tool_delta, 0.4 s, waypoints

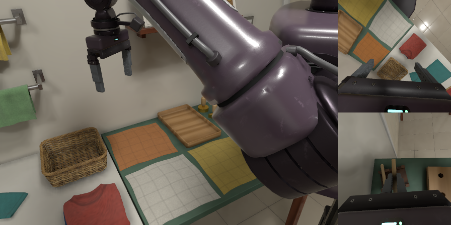R 369 566 1175, 38 84 39, 57 12 -81, 11. L -156 242 602, 0 100 0, -45 0 -89, 110. Base. Camera 648, -2 51 86, 100 4 0

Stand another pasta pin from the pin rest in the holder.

R503531468503469543489 L499500500500500500500 B500500500
